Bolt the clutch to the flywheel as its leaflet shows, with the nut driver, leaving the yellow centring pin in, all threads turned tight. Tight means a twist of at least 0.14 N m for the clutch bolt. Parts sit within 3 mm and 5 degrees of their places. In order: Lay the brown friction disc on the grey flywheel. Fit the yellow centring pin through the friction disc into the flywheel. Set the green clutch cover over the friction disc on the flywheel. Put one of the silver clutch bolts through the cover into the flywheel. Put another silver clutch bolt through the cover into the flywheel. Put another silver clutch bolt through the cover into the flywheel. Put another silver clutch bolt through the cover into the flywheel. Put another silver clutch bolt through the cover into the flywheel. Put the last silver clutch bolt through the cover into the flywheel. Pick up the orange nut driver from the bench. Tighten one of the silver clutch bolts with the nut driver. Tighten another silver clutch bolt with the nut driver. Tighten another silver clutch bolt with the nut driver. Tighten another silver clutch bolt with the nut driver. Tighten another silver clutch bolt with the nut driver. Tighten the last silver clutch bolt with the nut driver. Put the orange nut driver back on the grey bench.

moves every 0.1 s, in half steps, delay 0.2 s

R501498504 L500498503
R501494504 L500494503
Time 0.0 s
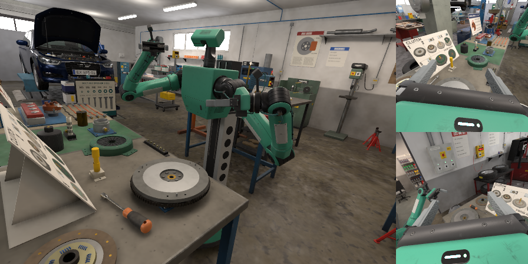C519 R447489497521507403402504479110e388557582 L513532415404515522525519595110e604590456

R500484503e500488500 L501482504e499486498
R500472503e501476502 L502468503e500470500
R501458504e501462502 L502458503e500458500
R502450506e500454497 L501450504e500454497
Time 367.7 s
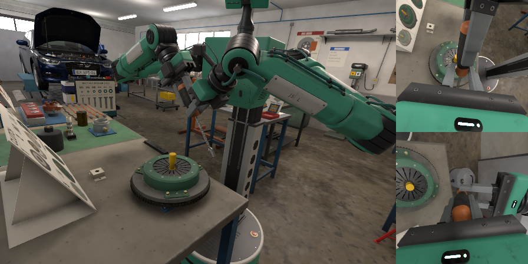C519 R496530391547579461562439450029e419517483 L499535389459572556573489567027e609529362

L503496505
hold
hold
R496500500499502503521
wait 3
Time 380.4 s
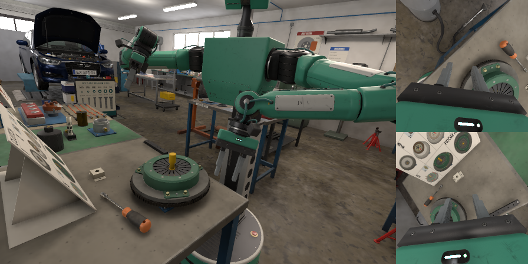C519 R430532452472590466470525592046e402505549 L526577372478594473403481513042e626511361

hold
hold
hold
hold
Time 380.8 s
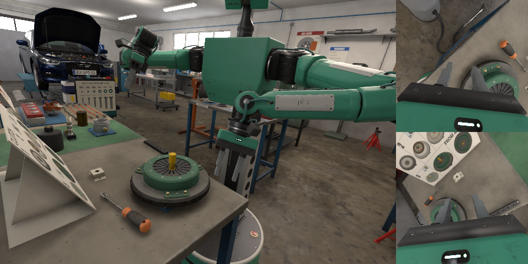C519 R430532452472590466470525592046e402505549 L526577372478594473403481513042e626511361

done
